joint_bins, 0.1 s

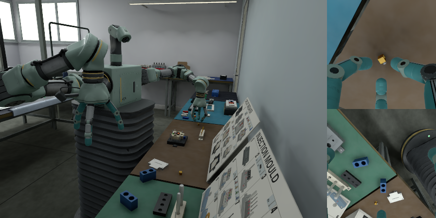R joints 155 85 -127 114 -136 150 29, 314 -477 241, 0 0 -100, -49 87 0, 142, tips 0 -82 147, 71 41 147, -71 41 147. L joints 105 74 -114 116 -119 95 -2, 392 402 48, 0 0 -100, 97 -26 0, 33, tips 0 24 147, 21 -12 147, -21 -13 147. Torso joints 315. Base. Camera 763 -942 485, -41 87 -26, 90 44 4

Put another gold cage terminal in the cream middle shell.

128 128 128 128 128 128 128 255 128 128 128 128 128 128 128 128 128 125 128 128 128 127 125 130 46 128 126 128 126 129 127 130 129 127 128 128 128 128
